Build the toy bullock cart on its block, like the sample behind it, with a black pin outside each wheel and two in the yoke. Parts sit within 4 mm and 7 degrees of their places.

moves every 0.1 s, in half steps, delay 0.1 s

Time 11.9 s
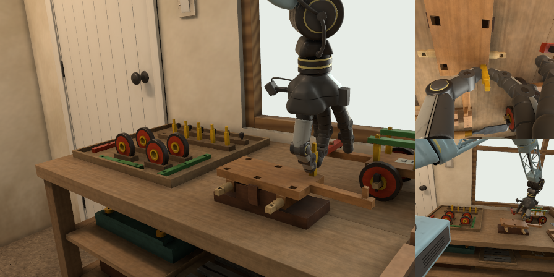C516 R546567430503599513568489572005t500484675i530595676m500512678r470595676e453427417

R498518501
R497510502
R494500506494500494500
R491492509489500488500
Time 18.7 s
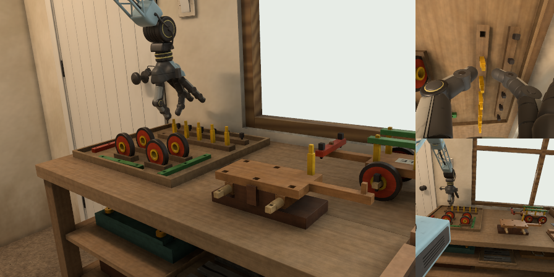C516 R465567580506600507568491573024t500475676i530624657m500522678r470624657e403427505

R501556502
R500548500
R499536498
R499518498
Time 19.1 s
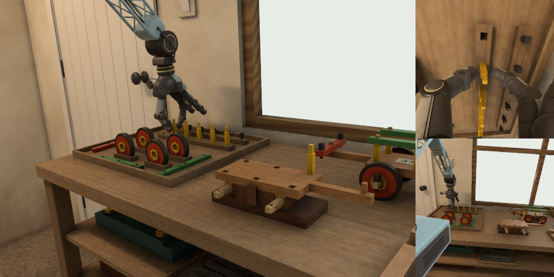C516 R466578580506600507568491573024t500475676i530624657m500522678r470624657e405434508

hold
R500500500
Rt500503500m500499500
Rt500506500m500495500
hold
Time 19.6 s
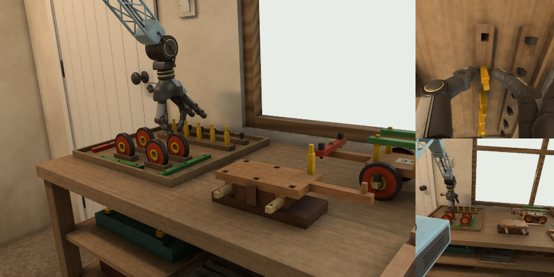C516 R466581580506600507568491573023t500476676i530624657m500522678r470624657e405436508

Rt500506500m500495500
Rt500506500m500495500
Rt500506500m500495500
Rt500503500m500495500
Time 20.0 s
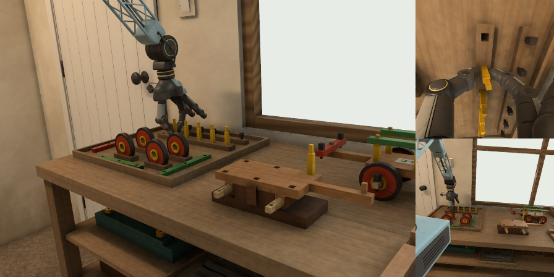C516 R466581580506600507568491573011t500482676i530624657m500517678r470624657e405436508

Rt500506497m500492496
Rt500516492i500497503m500476488r500497503
Rt500525486i500493506m500463478r500493506
Rt500527485i500491508m500461476r500491508
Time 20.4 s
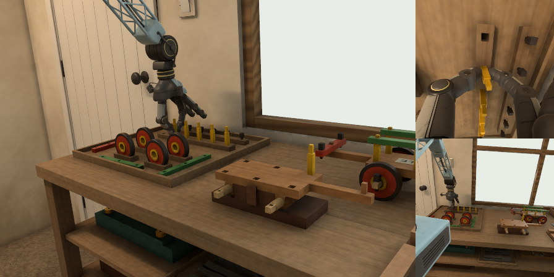C516 R466581579506600507568491573007t500484676i530624658m500514678r470624658e405436508

Rt500526486i500492506r500492506
Ri500491506m500461477r500491506
Ri500494504r500494504
Ri500498501
